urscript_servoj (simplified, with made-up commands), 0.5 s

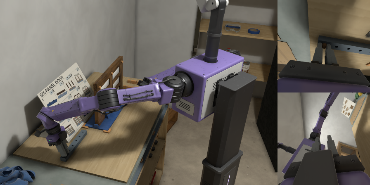R joints 66 16 77 58 48 -105 -18, 445 60 1034, -49 79 36, 10 47 -88, 24. L joints 100 71 42 54 -31 -98 -146, 383 633 902, -30 -17 -94, 49 -87 0, 13. Torso joints 830. Base. Camera -711 1219 1924, 62 -61 -49, -69 -72 3
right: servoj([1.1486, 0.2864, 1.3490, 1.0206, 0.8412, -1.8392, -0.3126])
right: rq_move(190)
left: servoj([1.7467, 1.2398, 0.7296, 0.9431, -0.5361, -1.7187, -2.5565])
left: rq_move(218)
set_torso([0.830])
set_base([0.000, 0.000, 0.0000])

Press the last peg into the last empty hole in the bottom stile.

right: servoj([1.1483, 0.2847, 1.3493, 1.0178, 0.8418, -1.8404, -0.3111])
left: servoj([1.8797, 1.2908, 0.7200, 1.0029, -0.5636, -1.8305, -2.4683])
left: rq_move(255)
set_base([0.000, 0.000, -0.0002])
